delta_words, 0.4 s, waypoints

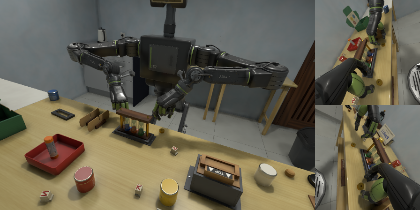R -150 415 666, 0 100 0, 49 0 -87, 36, tips 15 21 125, 24 72 126, 6 72 125, -10 40 66, -22 39 60. L 54 370 582, 0 100 2, 97 0 25, 34, tips 15 -22 124, 23 -71 126, 6 -71 125, -10 -40 66, -22 -39 60. Base. Camera 466, 3 48 88, 100 -7 0

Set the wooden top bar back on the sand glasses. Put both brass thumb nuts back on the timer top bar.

R right 0 close 1t500500500i500500500m500500500r500500500l500500500 L down 40 cw 2 open 1t500501500i500500500m500500500r500500500l500500500
